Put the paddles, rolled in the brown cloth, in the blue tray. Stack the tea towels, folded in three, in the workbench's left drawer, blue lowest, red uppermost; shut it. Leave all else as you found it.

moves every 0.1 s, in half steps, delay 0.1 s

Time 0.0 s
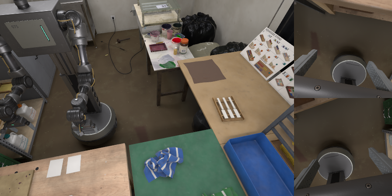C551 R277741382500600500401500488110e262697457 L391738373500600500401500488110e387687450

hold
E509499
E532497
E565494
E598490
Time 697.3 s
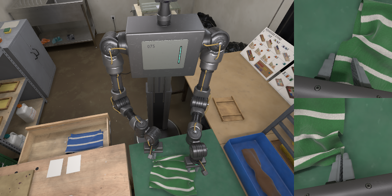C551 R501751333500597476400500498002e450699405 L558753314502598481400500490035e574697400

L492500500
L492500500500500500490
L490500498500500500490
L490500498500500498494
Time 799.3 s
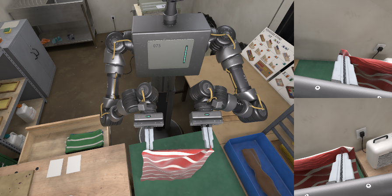C551 R497639303502536407400500498002e446674363 L551638304500536407400500500002e618657354

R498468506494502500500 L502458506492498500500
R496468506494500500500 L500460506494498500500
R496466506494500500500 L500460506494498498500
R498468506494502502500 L502460506494500498500
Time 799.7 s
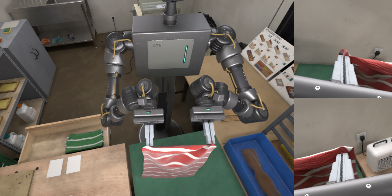C551 R497631305502531405400501498002e448672360 L551630305500532405400500499002e616653351

R498468506492502502500 L502458506494500500500
R498468506 L502460506494498500500
R498482504496502500500 L502476504
R498494502498502500500 L502492502498500500500
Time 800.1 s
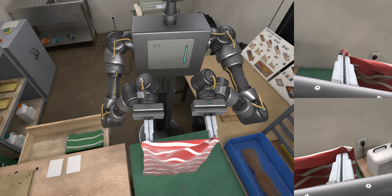C551 R497624306502527404400500498002e450669357 L551621306501527404400500499002e613650349

hold
hold
hold
hold
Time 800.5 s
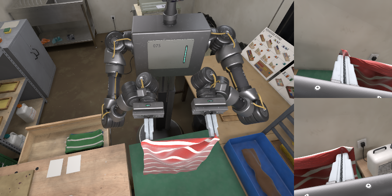C551 R497624306501526404400500499002e450669357 L551621306500527404400500500002e614651349

hold
hold
B499500503
B496500510
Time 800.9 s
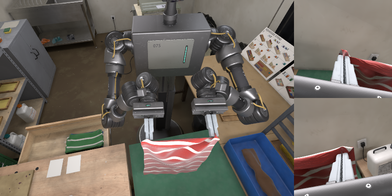C551 R497624306501526404400500499002e450669357 L551621306500527404400500500002e614651349

R498500500 B493500517
B490500524
R502498504 L506498504500498500500 B488500531
B486499538
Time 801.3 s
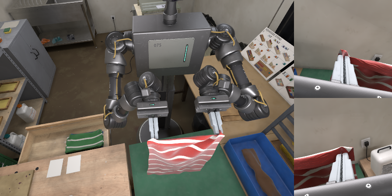C551 R505624308507527404400500493002e456669356 L558621311506527404400500494002e620651360

B483499544
R500502500 L504502500 B480499549
B478499555
B477499560
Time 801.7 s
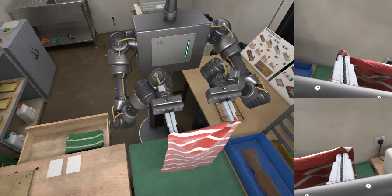C551 R524624314520527406402500479002e470669356 L577621325519527406402500480002e631651383

B474498565
L503500503 B473498569
B471498572
R497500501 B470498575
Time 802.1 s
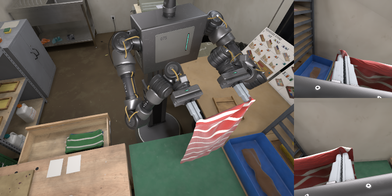C551 R550624328539527412408500460002e489669358 L599621350538527411408500461002e641651419

B469498577
B468497581
B468497582
R497502500 B468497581
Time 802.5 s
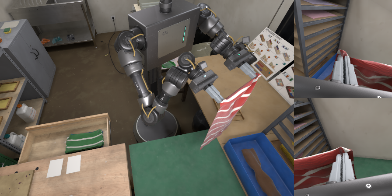C551 R573624349557527422419500441002e504669364 L616621380556527421418500442002e643651451

B467497581
L499500501 B467497582
B467497582
B468497580
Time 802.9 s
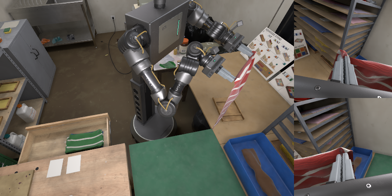C551 R594624379575527439436500423002e524669376 L628621420574527438436500423002e636651496

B469497579
B470497575
B471498573
B472498568
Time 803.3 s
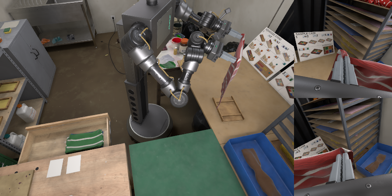C551 R607624412587526459457500410002e539669392 L629621461587527458456500410002e618651536

B473498567
B475498563
B478498557
L502502500 B480498552
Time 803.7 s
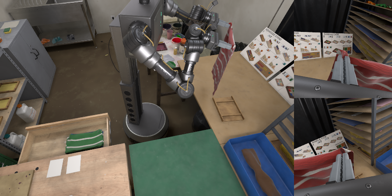C551 R610624444594526479478500402002e550669411 L621621497594527478478500403002e592651570

R501502494 B482498545
B484499539
B487499533
R499502494 L500500498 B490499527
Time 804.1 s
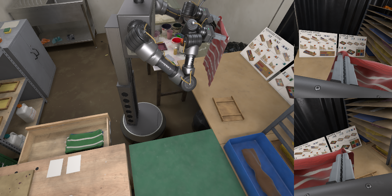C551 R609624463596526492491500400002e553669421 L613621516596527491491500400002e576651584

B492499522
B495499515
R500502496 L504502498 B498499508
R500502496 B497499504
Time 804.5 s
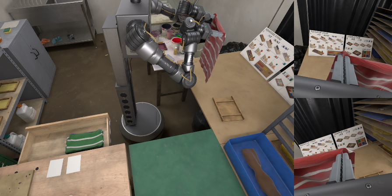C551 R607624470596527497497500400002e554669425 L609621524596527496496500400002e570650588

B491499502
B483499500
B474499497
B466499494
